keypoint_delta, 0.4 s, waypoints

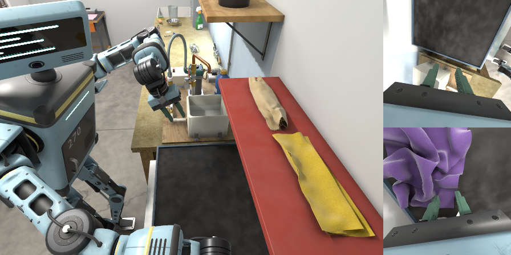R 70 722 156, 9 100 0, -7 0 100, 38. L -55 533 658, 42 91 3, -91 42 -5, 40. Base. Camera 746, 0 67 74, 100 0 0

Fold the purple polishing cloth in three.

R499485493520497501521497501 L500500500 B500500500
